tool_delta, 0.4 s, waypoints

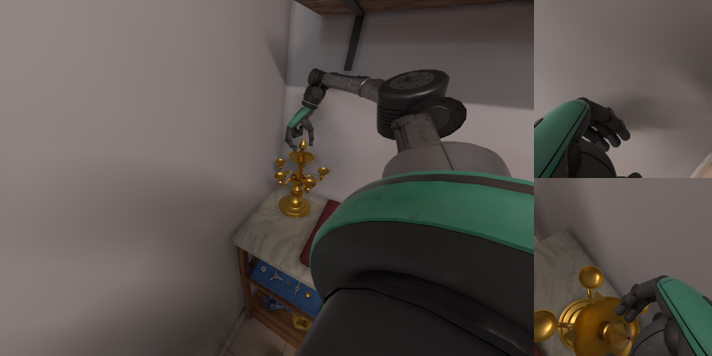R 139 283 632, 33 93 -15, -92 35 17, 45, tips 15 17 124, 23 77 126, 7 76 125, -10 40 66, -21 40 59. L -346 617 -73, -1 100 -5, 68 -3 -73, 39, tips 15 -20 124, 21 -74 125, 4 -74 126, -12 -75 122, -28 -76 109. Base. Head -46 34. Camera 604, 1 57 82, 100 -1 0

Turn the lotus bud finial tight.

R501501500509463400501t500499500m500500500r500500499l500500500 L500500500t500500500i500500500m500500500r500500500l500500500
